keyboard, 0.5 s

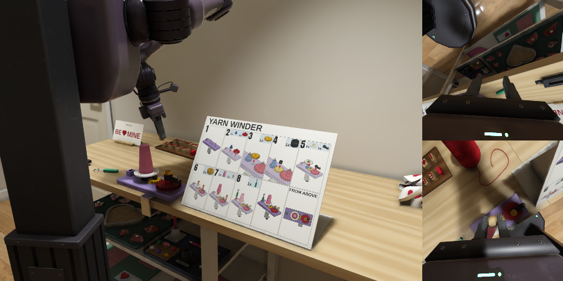R -178 283 1060, 19 96 20, 41 11 -90, 21. L -568 428 1102, 48 87 15, -30 0 95, 47. Base. Camera 482, 0 28 96, 100 2 0

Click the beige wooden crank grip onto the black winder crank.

R> x10 B 6 44 -13.1
